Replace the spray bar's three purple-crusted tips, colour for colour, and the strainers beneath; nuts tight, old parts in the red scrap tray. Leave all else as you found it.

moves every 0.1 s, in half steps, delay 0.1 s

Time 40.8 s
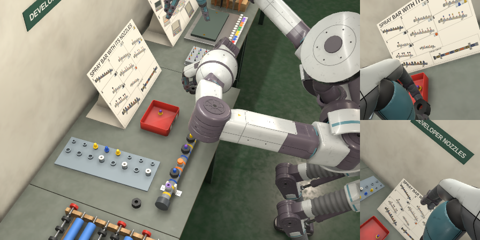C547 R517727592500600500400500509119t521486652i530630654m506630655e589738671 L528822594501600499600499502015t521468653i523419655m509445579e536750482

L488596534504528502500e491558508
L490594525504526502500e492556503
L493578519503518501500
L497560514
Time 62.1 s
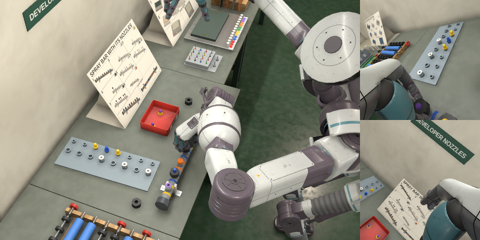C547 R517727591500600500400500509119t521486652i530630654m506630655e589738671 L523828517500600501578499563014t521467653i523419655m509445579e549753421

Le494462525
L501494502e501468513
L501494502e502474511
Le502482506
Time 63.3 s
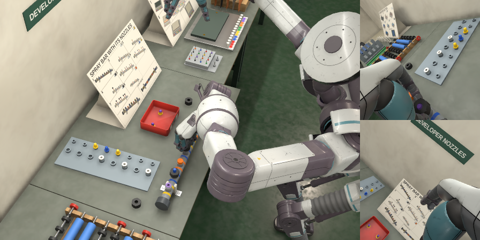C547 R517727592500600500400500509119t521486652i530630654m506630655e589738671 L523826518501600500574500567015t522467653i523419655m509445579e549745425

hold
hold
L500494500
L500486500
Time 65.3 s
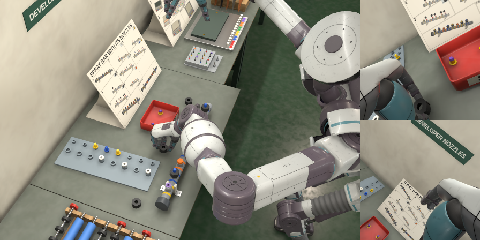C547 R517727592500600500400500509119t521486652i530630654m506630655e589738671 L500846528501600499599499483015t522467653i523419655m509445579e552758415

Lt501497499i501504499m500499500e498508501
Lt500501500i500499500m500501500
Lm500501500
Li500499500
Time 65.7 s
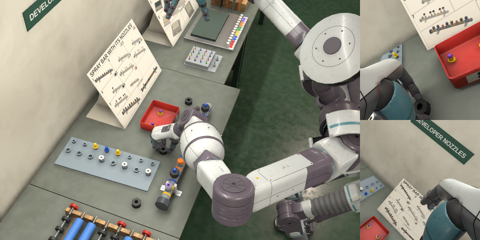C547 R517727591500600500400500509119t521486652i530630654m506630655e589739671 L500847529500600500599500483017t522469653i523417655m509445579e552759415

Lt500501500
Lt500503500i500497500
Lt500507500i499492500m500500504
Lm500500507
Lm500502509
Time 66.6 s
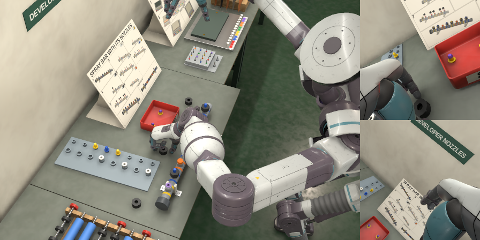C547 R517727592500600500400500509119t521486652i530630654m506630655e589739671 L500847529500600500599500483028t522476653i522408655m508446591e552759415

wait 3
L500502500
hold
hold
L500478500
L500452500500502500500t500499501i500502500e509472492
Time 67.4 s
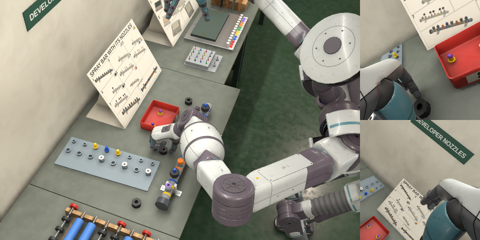C547 R517727592500600500400500509119t521486652i530630654m506630655e589739671 L500846529500600500599499483028t522476653i522408655m509446592e552759415

L500428500500506500500t499495500i500506500e514456489
Re503496501 L502414499500508500500t500492500i501509500e518452487
L508410495500510500500t500490500i501506500e523454481
L518410491500512500500t500496500i501506500e530456472
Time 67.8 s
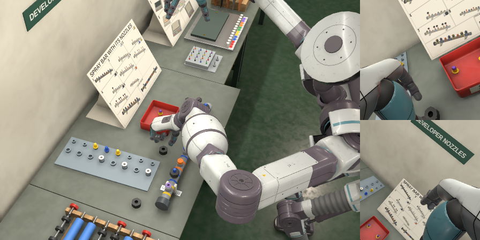C547 R517727592500600500400500509119t521486652i530630654m506630655e589738671 L501829528500600500598500478017t522469653i523416655m509446592e556750412

L540428477500512500500t499497500i500504500e539468457
L564456462500510500500t499500500i500501500e546486445
L574482456499510498500t500495499i500505499m500500499e548498441
L572496457499510498500t500499500i500501500m500500501e547504444
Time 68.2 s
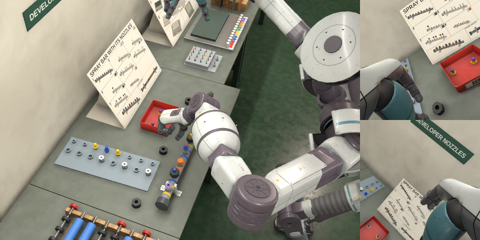C547 R517727591500600500400500509119t521486652i530630654m506630655e589738671 L512818521499600500595501470012t521466653i523420655m509446592e565745401

L559504465501508497500t500499500i500501500m500500501e541508453
L545504474t501495499i501505499m500500499e531508466
L525504487499502498500t500499500i500499500m499500500e515502483
Li500499500
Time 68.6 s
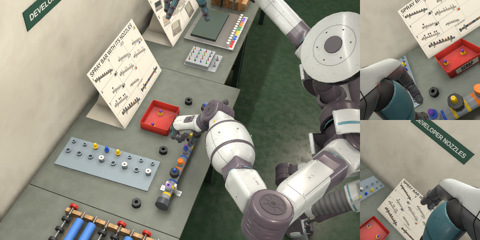C547 R517727591500600500400500509119t521486652i530630654m506630655e590738671 L522818515500600500594500466007t522462653i524424654m509446592e572747393

L500500500m500500501
hold
L500504500
L502522506
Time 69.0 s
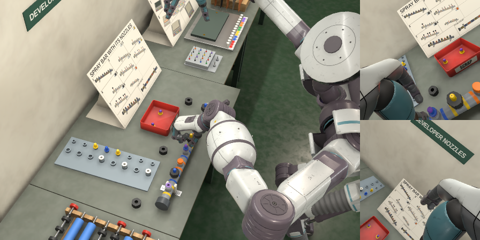C547 R517727592500600500400500509119t521486652i530630654m506630655e589738671 L522819516500600500594500466009t521463653i524421655m509446593e571747394

L503538512
L502538511
L500528504
L500514500
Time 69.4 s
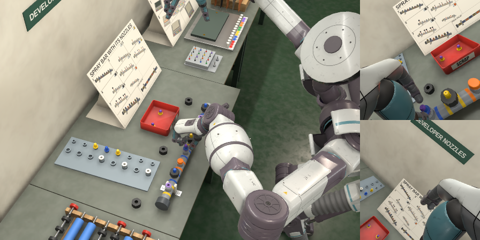C547 R517727592500600500400500509119t521486652i530630654m506630655e589738671 L522826517500600500594500466010t521464653i524421655m509446593e569750395

hold
hold
Lt500498500
Lt500495500i500504500
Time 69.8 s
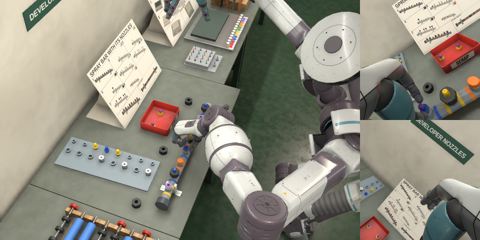C547 R517727592500600500400500509119t521486652i530630654m506630655e590738671 L522826517500600500594500466009t521463653i524421655m509446593e569751395

hold
Lt500496500i500504500
Lt500496500i501504500
Lt500496500i501504500
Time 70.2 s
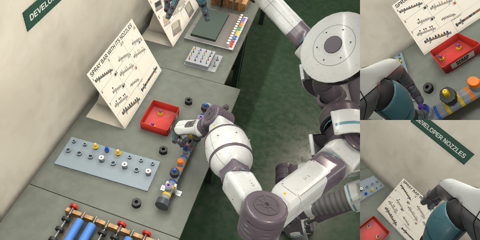C547 R517727592500600500400500509119t521486652i530630654m506630655e589738671 L522826517500600500594500466002t522458653i524426655m509446593e569751395

Lt500496500i501504500
Lt500498499i500502499m500500499
Lt500495498i500505498m500500496
hold
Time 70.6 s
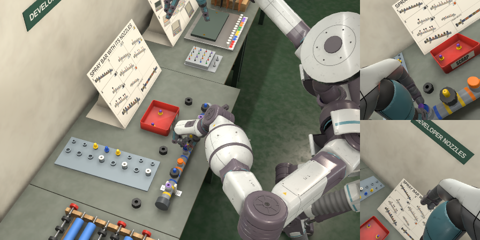C547 R517727592500600500400500509119t521486652i530630654m506630655e589738671 L522826517500600500594500466000t521457653i524427655m509446591e569751395

Lt501494499i501506499m500500496
Lt501494499m500500496
Lm500500496
Lm500500496
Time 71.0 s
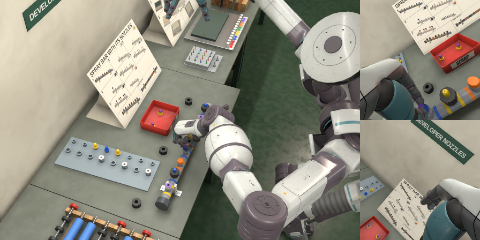C547 R517727592500600500400500509119t521486652i530630654m506630655e589738671 L522826517500600500594500466000t521456653i524428655m509445586e569751395

hold
L500500500m500500496
L500494500
L500486500
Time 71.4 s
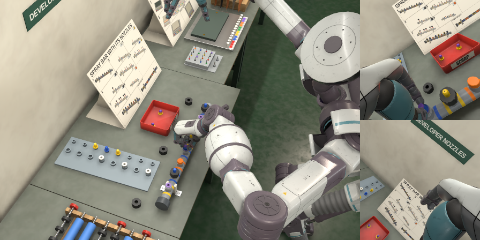C547 R517727592500600500400500509119t521486652i530630654m506630655e589738671 L522826517500600500594500466000t521456653i524428655m509445582e569750395

L499468503e504480502
L495452510e502468506
L478454536e480464532
L461468565
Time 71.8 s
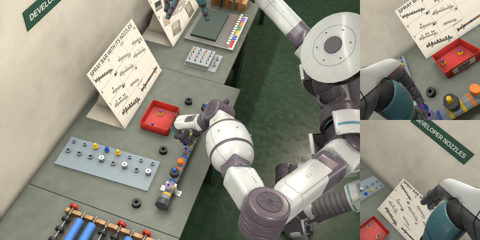C547 R517727591500600500400500509119t521486652i530630654m506630655e589738671 L520818520500600500594500466000t521456653i524428655m509445581e568745398

L451486583
L445496589e439488583
L445500589e442490588
L448498590e446494591
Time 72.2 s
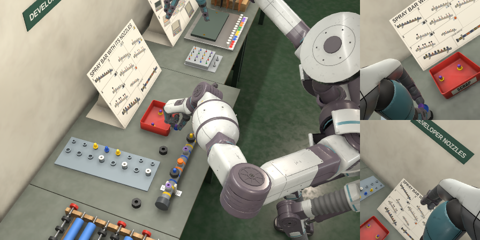C547 R516727592500600500400500509119t521486652i530630654m506630655e589738671 L509816539501600499594499466000t521456653i524428655m509445581e555742416

L448498590e452494589
L445502589e457498589
L445506589e460506589
L446512586e464514585
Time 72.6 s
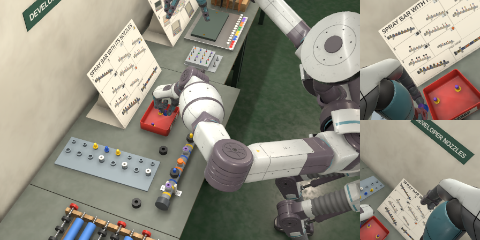C547 R517727592500600500400500509119t521486652i530630654m506630655e590737671 L498816558501600499594499466000t521456653i524428655m509445581e545741436

L455534571e469524574
L467554552e475530558
L480562532e482534535
L487552517e488532519
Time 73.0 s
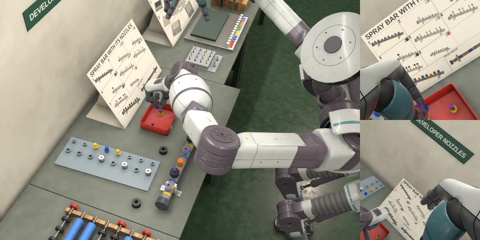C547 R517727592500600500400500509119t521486652i530630654m506630655e589738671 L491826570501600499594499466000t521456653i524428655m509445581e540747449

L494530506e494520506
L500512500e499506498
hold
hold
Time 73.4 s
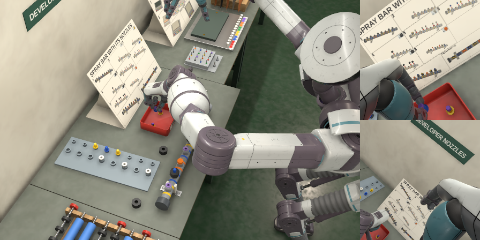C547 R517727592500600500400500509119t521486652i530630654m506630655e589738671 L490829571500600500594500466000t521456653i524428655m509445581e539749450

L500522500t502494498m500499500
L498544501
L498556501e493532504
L500554500e494526506
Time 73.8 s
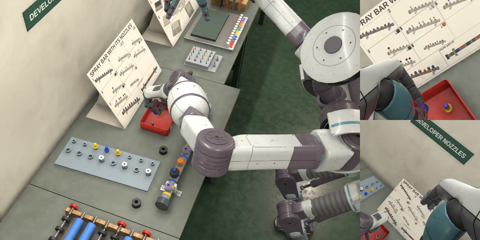C547 R517727592500600500400500509119t521486652i530630654m506630655e589738671 L490837571500600500594500466000t522456653i524427655m509445581e538754451

L500542500e496520505
L502528499t501496499i500504498e497518502
L500512500t500499500i500501500e498508501
Lt500501500i500499500e500500500
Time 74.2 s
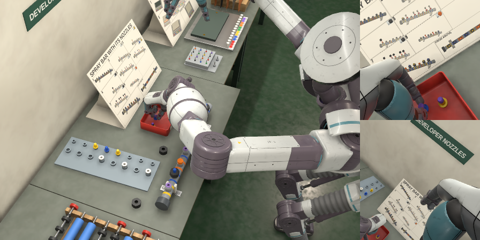C547 R517727592500600500400500509119t521486652i530630654m506630655e589738671 L490844571500600500594500466000t522456653i524427655m509445581e537757452

hold
Lt500501500i500499500
Lt500501500
Lt501503500i500497500
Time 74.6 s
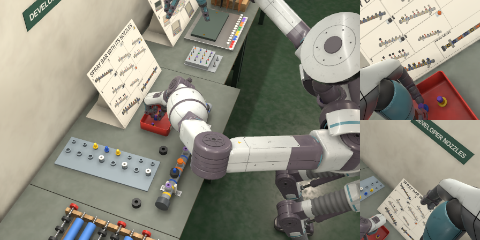C547 R517727592500600500400500509119t521486652i530630654m506630655e589738671 L490843571500600500594500466002t522458653i524426655m509445581e537757452

Lt500504500i499496500
L500490500t500503500m500500503
L500468500m500499505
L500442500m500501508
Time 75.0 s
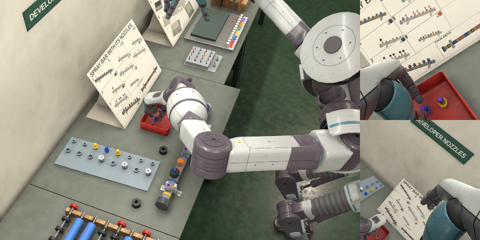C547 R517727592500600500400500509119t521486652i530630654m506630655e589738671 L490841571500600500594500466008t522461653i523422655m509444584e537755451

Re500500500 L500420500m500500505e510454494
L503412501e511450495
L501416502m500500503e511454495
L500438500e510464496
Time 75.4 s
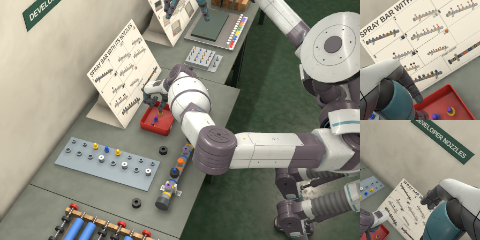C547 R517727592500600500400500509119t521486652i530630654m506630655e590738671 L490823571500600500594500466008t522462653i523422655m509445589e540746450

L499470498e505482497
L497490499m500500502
hold
hold
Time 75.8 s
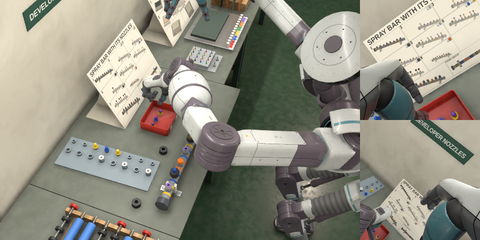C547 R517727591500600500400500509119t521486652i530630654m506630655e590738671 L490819571500600500594500466008t522462653i523422655m509445592e540744450

hold
hold
Lt499504501i499495501
Lt499518503i498480502
Lt499536502i498463501
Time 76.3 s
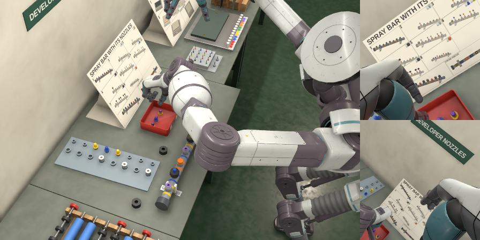C547 R517727592500600500400500509119t521486652i530630654m506630655e590738671 L490819571500600500594500466017t521467655i522414657m509445593e540744450

Lt500543499i499458497
Lt501534496i501470495
Li501486496
hold
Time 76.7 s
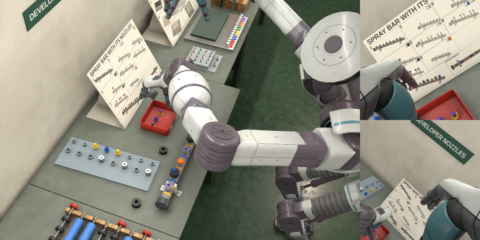C547 R517727592500600500400500509119t521486652i530630654m506630655e590738671 L490819571500600500594500466082t522511653i522372653m509445593e540744450

hold
hold
L523500495t500495501i500508502
L549500488501500502500t500491501i500512502
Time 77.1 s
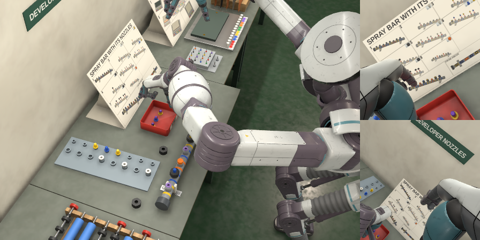C547 R517727592500600500400500509119t521486652i530630654m506630655e590738671 L492819571500600500594500466083t522512652i522373653m509445593e540744449

L571500481t500489501i500514502e511490472
L583500478501500502500t499489500i499512500e513486468
L591500476501500502500t499489500i499511500e514488465
L594500476501500502500t500489500i500510498e512490471
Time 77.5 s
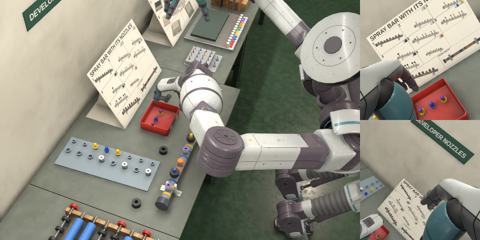C547 R517727592500600500400500509119t521486652i530630654m506630655e589738671 L508819566498600501594503466059t521497653i521391655m509445593e543742442

L597502477499500503500t501490499i501510492e510488479
L597502477499500503500t501490494i502510487e510486482
L592504477t501489487i502509484e508492486
L582510479500500500500t502489482i502508489e504498488
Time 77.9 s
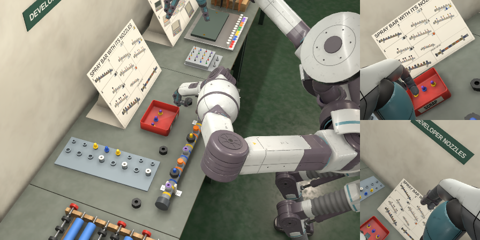C547 R517727592500600500400500509119t521486652i530630654m506630655e589738671 L529819561495600502594506466037t522483647i523405641m509445593e545740437

L557524485500500500500i502509494e499506498
L532532491t501494492i502510498e495514503
L515524498t500492498i501506500e495510503
L504510500t500491499i501505500
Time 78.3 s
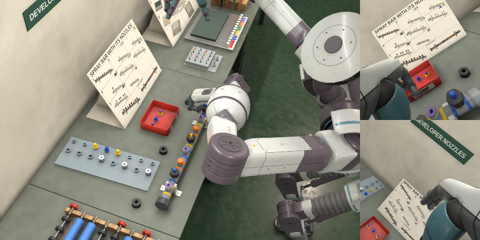C547 R517727592500600500400500509119t521486652i530630654m506630655e589738671 L537824558494600502594506467022t524473633i526417635m509445593e545742437

Lt500493500i500503500
L500500500t500498500
Lt500499500
Lt500498500
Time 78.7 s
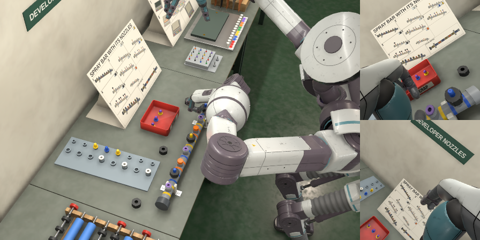C547 R517727592500600500400500509119t521486652i530630654m506630655e589738671 L537824558495600502594506467014t524467633i526419635m509445593e545742437

L502510503t500500499i500501500
L504524507t500498499i500503499m500501497
L505534508t500501500i500501500m500501500
L503534505t500498500i500501500m500501500
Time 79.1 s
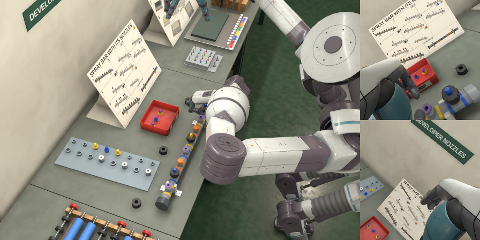C547 R517727592500600500400500509119t521486652i530630654m506630655e589738671 L538829560495600502594506466011t524465633i526421635m509446591e543745439

L502528503t500499501i500498501m500500502e494510509
L501518502e496508505
L500508500e498506501
Le500502500
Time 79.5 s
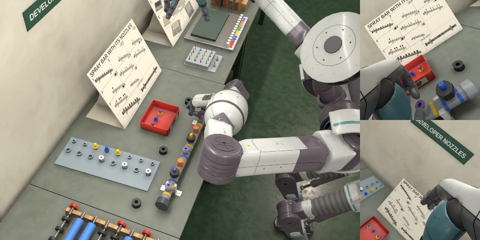C547 R517727592500600500400500509119t521486652i530630654m506630655e589738671 L538833560495600502594506466011t524464634i526420636m509446593e542747441

hold
Li500501500
Lt500496500i500504500
Lt500495500i500505500
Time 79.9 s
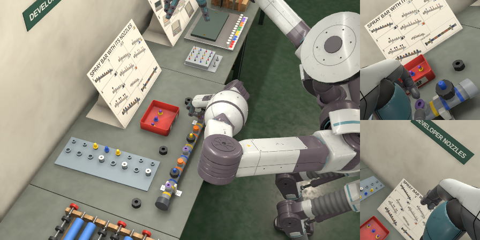C547 R517727592500600500400500509119t521486652i530630654m506630655e590738671 L538833560495600502594506466010t524464634i526421636m509446593e542747441

Li501505500
Lt500497500i500501500
Lt500501499i500502499
Lt500499498i500504498m500500498
Lt500497498i501506497m500501496
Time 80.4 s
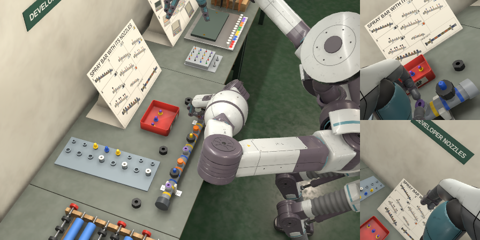C547 R517727592500600500400500509119t521486652i530630654m506630655e590738671 L538833560495600502594506467006t524461633i526423636m509446593e542747441

Li501506497
Lt500495498i501507497m500500496
Lm500500496
Lm500500496
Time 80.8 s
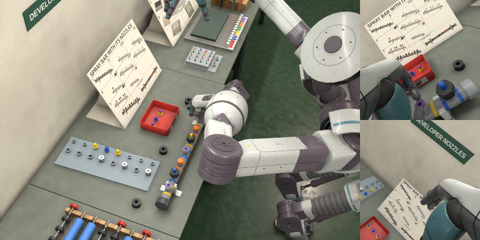C547 R517727592500600500400500509119t521486652i530630654m506630655e589738671 L538833560495600502594506467006t524461633i526423636m509446588e542747441

Lm500500496
Lm500500496
hold
L501498502m500500496
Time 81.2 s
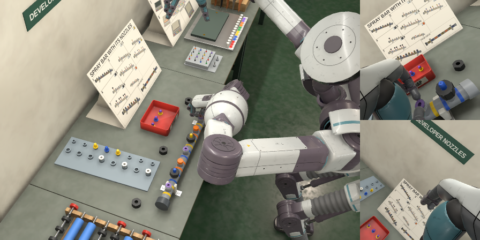C547 R517727592500600500400500509119t521486652i530630654m506630655e589738671 L538833560495600502594506467006t524461633i526423636m509446583e542747441

hold
L500496500
L502494499t501495498m500498499
hold
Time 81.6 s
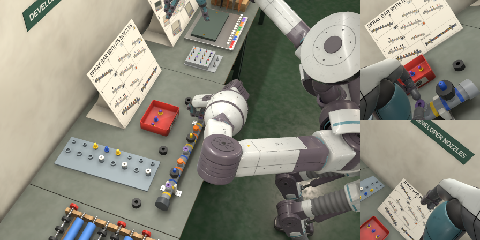C547 R517727592500600500400500509119t521486652i530630654m506630655e590738671 L538833560495600502594505467006t524461633i526424636m509446580e542747440

L501490502
L501488502t500496498i501506497
L500484500
L500478500i501506498
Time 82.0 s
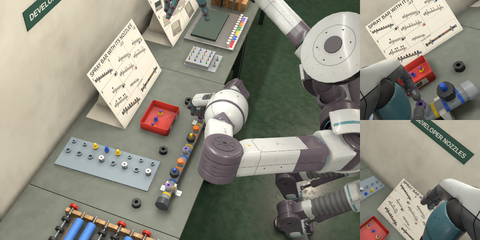C547 R517727592500600500400500509119t521486652i530630654m506630655e590738671 L538831560495600502594506467004t524460633i527425635m509444579e543745440

L500472500t501495498
L500470500
L500478500e506480498
L500488500
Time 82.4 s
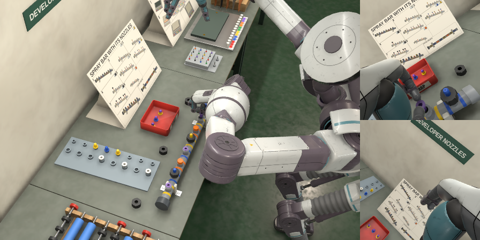C547 R517727592500600500400500509119t521486652i530630654m506630655e590738671 L538825560495600502594506466004t524460633i527426636m509444579e544742439

hold
hold
L500498500
L498478501
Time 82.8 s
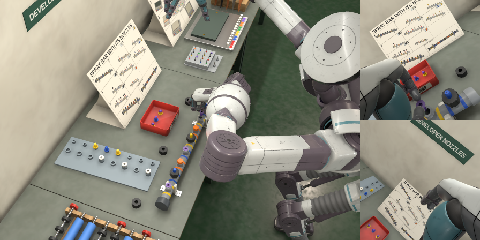C547 R517727592500600500400500509119t521486652i530630654m506630655e589738671 L538824560495600502594506466004t524460633i527426636m509444579e544741439

L490456504
L463456512e508476497
L430470521e503484508
L409486529e495500518
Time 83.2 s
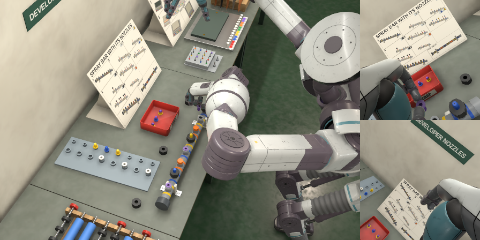C547 R517727591500600500400500509119t521486652i530630654m506630655e589738671 L530816562495600502594506466004t524460633i527426636m509444579e545737439

L403496530e490512521
L402502529e488516522
L404504528e487516525
L414520526e484524531
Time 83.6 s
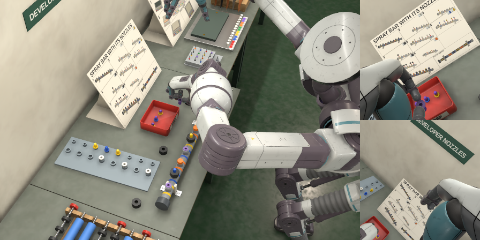C547 R517727592500600500400500509119t521486652i530630654m506630655e589738671 L510816569496600502594505466004t524460633i527426636m509444579e543740445

L430538521e484532527
L454550513e486536519
L477548508e490528511
L492528503e495518503
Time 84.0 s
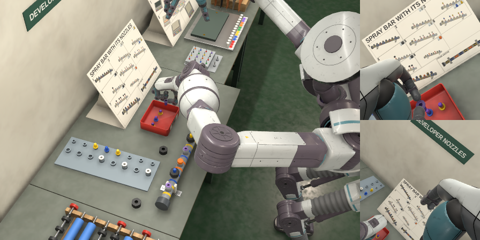C547 R516727592500600500400500509119t521486652i530630654m506630655e590738671 L499825573496600502594505466004t524460633i527426636m509444579e540745449

L500510500
hold
L502502499499500503500
hold
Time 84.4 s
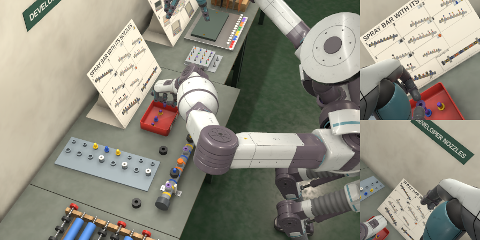C547 R517727591500600500400500509119t521486652i530630654m506630655e589738671 L499826573494600502594506466004t524460633i527426636m509444579e540747449

hold
L500522500
L500542500
L500556500e493530507
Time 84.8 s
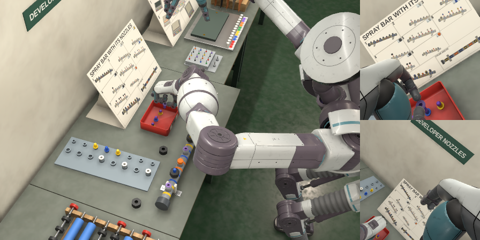C547 R517727592500600500400500509119t521486652i530630654m506630655e589738671 L499831573494600502594506466004t524460633i527426636m509444579e539750450

Re497502499 L498554501e493526504
L500542500e496522500
L502530499t501496498i501504498
L498510501t500499499i500501499
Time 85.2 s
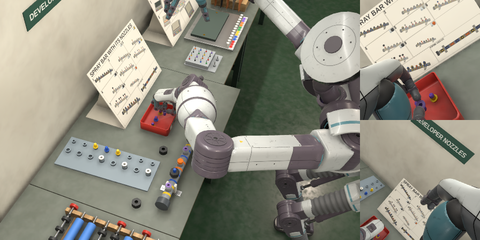C547 R517727592500600500400500509119t521486652i530630654m506630655e589738671 L499840573494600502594506466004t524460633i527426636m509444579e538754451

L500504500t500501500i500499500
hold
Lt500501500i500499500
Lt500503500i499496500m500501505
